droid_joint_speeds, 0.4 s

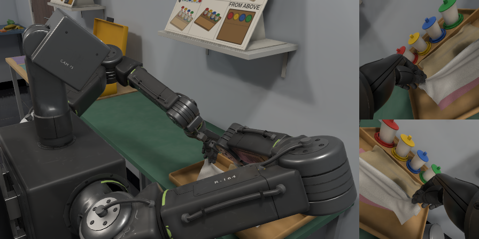R joints 116 38 -118 120 63 -65 90, 508 -103 102, 0 1 -100, 100 0 0, 0, tips 15 36 106, 19 45 106, 7 43 107, -11 38 102, -24 40 91. L joints 116 33 -117 117 64 -66 92, 512 82 102, 0 0 -100, -100 0 0, 0, tips 14 -39 105, 21 -44 106, 4 -41 107, -10 -36 101, -23 -39 91. Torso joints 608. Base. Camera -92 -607 645, 53 74 -41, 81 -58 0

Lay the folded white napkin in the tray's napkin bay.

[-0.08, -0.03, -0.02, -0.07, -0.07, 0.04, 0.00, 1.00, 0.000, 0.000, 0.000, 0.000, 0.000, 0.000, 0.000, 0.000, 0.000, 0.000, 0.000, 0.000, 0.000, 0.000, 0.000, -0.08, -0.02, -0.02, -0.07, -0.07, 0.04, 0.00, 1.00, 0.000, 0.000, 0.000, 0.000, 0.000, 0.000, 0.000, 0.000, 0.000, 0.000, 0.000, 0.000, 0.000, 0.000, 0.000, 0.000, 0.000, 0.000, 0.000]
